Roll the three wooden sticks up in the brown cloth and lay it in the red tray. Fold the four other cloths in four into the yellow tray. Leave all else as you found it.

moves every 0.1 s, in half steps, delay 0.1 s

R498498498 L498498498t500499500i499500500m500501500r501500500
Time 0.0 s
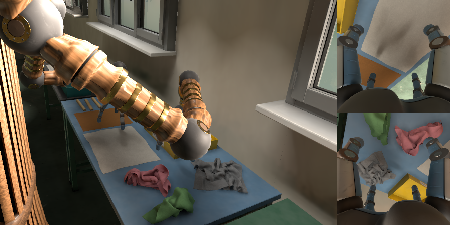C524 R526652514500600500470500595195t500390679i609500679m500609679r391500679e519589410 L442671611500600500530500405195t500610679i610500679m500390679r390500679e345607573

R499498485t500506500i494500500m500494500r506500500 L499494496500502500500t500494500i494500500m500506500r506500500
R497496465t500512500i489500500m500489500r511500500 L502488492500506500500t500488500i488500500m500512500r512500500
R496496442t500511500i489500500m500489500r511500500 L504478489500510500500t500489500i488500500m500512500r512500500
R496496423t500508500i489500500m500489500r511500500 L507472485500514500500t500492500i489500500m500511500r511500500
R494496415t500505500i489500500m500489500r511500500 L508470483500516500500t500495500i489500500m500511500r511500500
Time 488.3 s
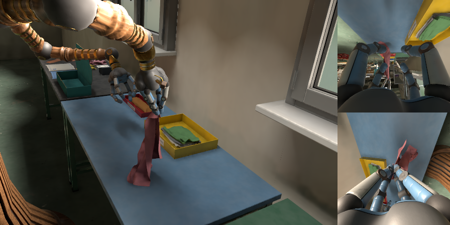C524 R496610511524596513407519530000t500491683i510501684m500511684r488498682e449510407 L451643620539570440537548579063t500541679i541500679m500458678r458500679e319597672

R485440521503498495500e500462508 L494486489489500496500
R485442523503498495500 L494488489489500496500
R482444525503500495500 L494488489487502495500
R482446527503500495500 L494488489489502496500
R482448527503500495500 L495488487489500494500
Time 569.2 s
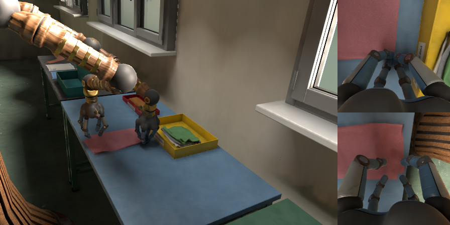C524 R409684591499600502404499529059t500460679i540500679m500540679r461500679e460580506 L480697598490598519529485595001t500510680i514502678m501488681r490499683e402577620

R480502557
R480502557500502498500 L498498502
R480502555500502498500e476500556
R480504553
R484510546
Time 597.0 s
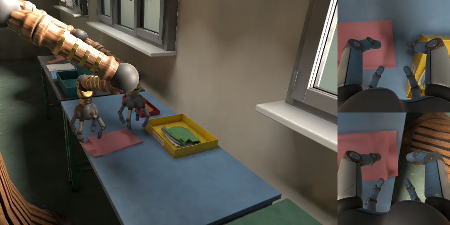C524 R407681576500600500401500517099t500440679i559500679m500559679r441500679e464577497 L460682622500600500524500597099t500560679i560500679m500440679r440500679e374573665

R555498461 L443498539500496502500
R558500469 L441500528
R560500476 L439500518500496500500
R565502483498498500500 L438502513e458498526
R568504488 L435504507502498502500
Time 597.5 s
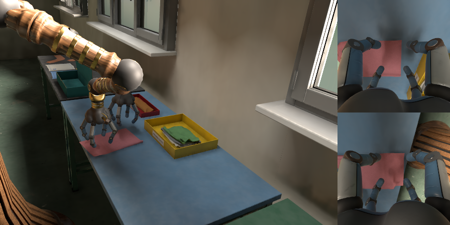C524 R424682567499600500401499517100t500440679i559500679m500559679r441500679e468570484 L443682630500600500520500598099t500560679i560500679m500440679r440500679e358574676

R568506496 L434504500502496502500
R566506506 L437506491500496502500
R565508514 L440510483500496502500
R559512519 L443512480
R553514520e502496519 L448512477500498500500
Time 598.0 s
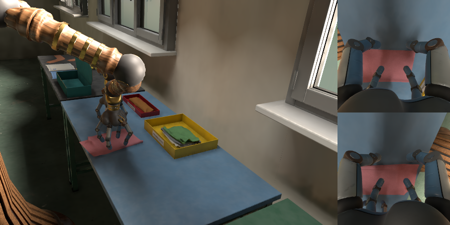C524 R443684569499600499401499516100t500440679i559500679m500559679r441500679e470565481 L426684629500600501517499599099t500560679i560500679m500440679r440500679e345576681

R545512520502498498500e502496521 L454512476500496500500
R534508515 L468510479
R522506511 L479508485
L488504491
R500500500
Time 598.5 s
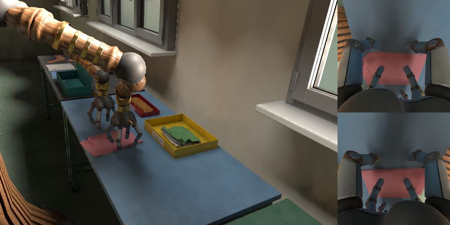C524 R453687573500600500401500515100t500440679i559500679m500559679r441500679e471565484 L417687624500600501515499599099t500560679i560500679m500440679r440500679e339579681

L498498498
hold
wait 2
R498504498 L497504497
R497512497 L495512497
R495518495 L493518496500498500500
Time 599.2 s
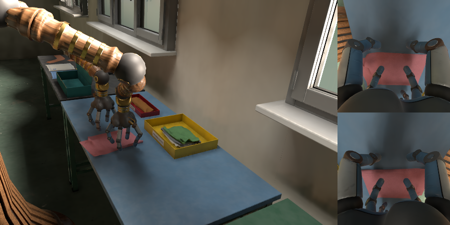C524 R453688573500600500401500515100t500440679i559500679m500559679r441500679e470565485 L416688623500600501515499599099t500560679i560500679m500440679r440500679e339579681

R495520493500498500500 L493520496
R495522493 L493522496500498500500
R495522495500498500500 L493522496
R495520495 L493520496
R495518495 L493516496
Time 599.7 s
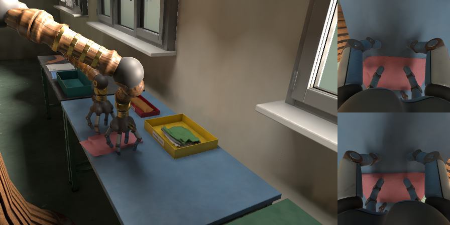C524 R452695572500600500401500514100t500440679i559500679m500559679r441500679e469569485 L414695623499600500514500599099t500560679i560500679m500440679r440500679e338582679

R497512495 L495512497500498500500
R497506497 L496508499
R498502498
L498500500
hold
L498498498
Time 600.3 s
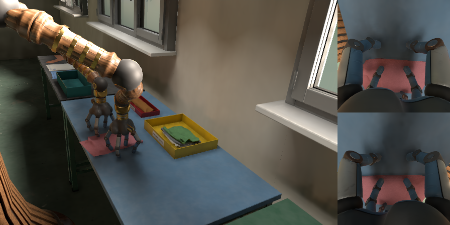C524 R452697572500600500401500514100t500440679i559500679m500559679r440500679e468571485 L414697622499600500513500599099t500560679i560500679m500440679r440500679e337584678

hold
hold
hold
L500498498
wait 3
R498502500 L498500500
R498504500 L498504500
hold
R498500498
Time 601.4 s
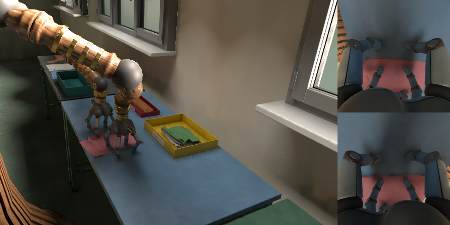C524 R452698572500600500401500514100t500440679i559500679m500559679r440500679e468571485 L414698622499600500513500599099t500560679i560500679m500440679r440500679e337584678

R498502498 L498502498
hold
L498502500
R498502498 L498504500
Lm500500501
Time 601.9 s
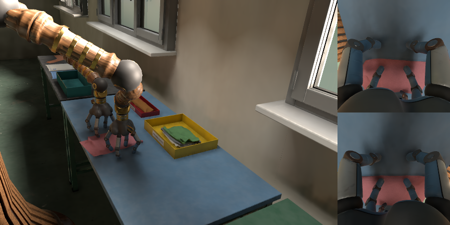C524 R452698572500600500401500514099t500440679i559500679m500559678r440500679e468571485 L414698622499600500513500599099t500560679i560500679m500441679r441500679e337585678

Rm500501501
Lm500499501
Lr499499501
hold
R498502500t500505500i495500500m500495500r505500500 L498502498t500495500i495500500m500505500r504500500
R498502502 L501504496r505500500
R495502503t500505500i495500500m500495500 L501504496t500495500i495500500m500505500
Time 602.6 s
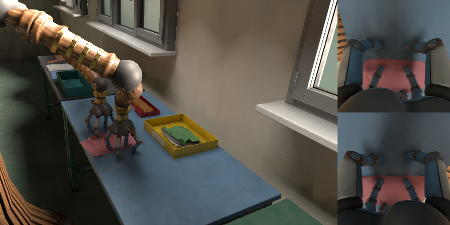C524 R451698572499600500401499514095t500443679i557500679m500558679r442500679e468571485 L414698622500600500513500599095t500557679i557500679m500442679r442501679e337585678

Rt500505500i495500500m500495500r505500500 L501502496t500495500i495500500m499505500r504499500
R496502501t500505500i495500500m499495500 L501502494t500495500i495500500m499505500r504499500
R495502503t500505500i495500500r504501500 Lt500495500i495500500m499505500r504499500
R495502503t500505500i495500500m499496500r504501500 L499502494t500495500i495500500m499505500r504499500
R497502503t500505500i495500500m499496500r504501500 L501502494t500495500i495500500m499504500r504500500
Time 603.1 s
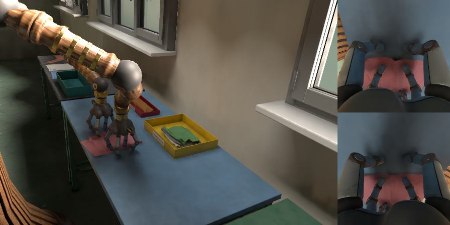C524 R451698573499600500401499514081t500451679i550500679m501551678r448499678e467572486 L415698621499600500513500599080t500549679i550500679m501449679r448500678e338585677

R497502503t500505500i495500500m499496500r504501500 L501502494t500495500i495500500m499504500r504500500
R496502501t500505500i495500500m499496501r504500501 L501502494t500495500i495500500m499504501r504500501
R496500501t500505500i495500500m499496501r504500501 L499502494t500495500i495500500m500504501r504499501
R496502501t500505500i495500500m500496500r504500500 L499502494t500495500i495500500m500504501r504499501
R495502503t500505500i495500500m500495500r505501500 L501504494t500495500i495500500m499505500r505499500
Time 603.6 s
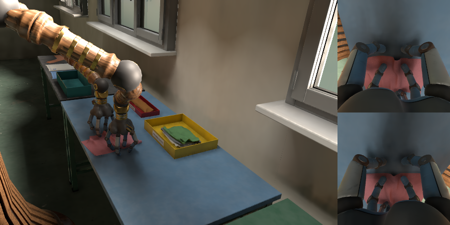C524 R450698574499600500401499514066t500459679i542500679m500545679r454499679e467572487 L416698620499600500513500599066t500541679i543500679m501455679r454501679e339585677

R495502503t500505500i495500500m499495500r505501500 L501504494t500495500i495500500m499505500r505499500
R495502503t500505500i495500500r504501500 L499502494t500495500i495500500m499505500r505499500
R496502501t500505500i495500500m499496500r504501500 L499502494t500495500i495500500m499504500r504499500
R496502501t500505500i495500500m499496500r504501500 L502502492t500495500i495500500m499504500r504499500
R496502501t500505500i495500500r504500501 L502502492t500495500i495500500m499504500r504499500
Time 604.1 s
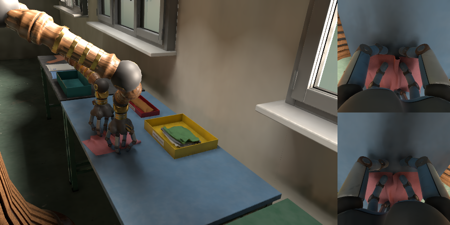C524 R449698575499600500401499514052t500467679i535500679m500538678r461500678e467572488 L416698619499600500513500599050t500533679i535500679m501463678r461501678e340586676

R496502501t500505500i495500500m500497501r504500501 Lt500495500i495500500m499504501r504499501
R493502503t500505500i495500500m500497501r504500500 L501502494t500495500i495500500m499504501r503500501
Rt500505500i495500500m500496501r505501500 L501502494t500495500i495500500m500504501r504500501
R496502501t500505500i495500500m499496500r505501500 L501502494t500495500i495500500m499505500r505499500
R497502503t500505500i495500500m499496501 L501502494t500495500i494500500m499505500r505499500
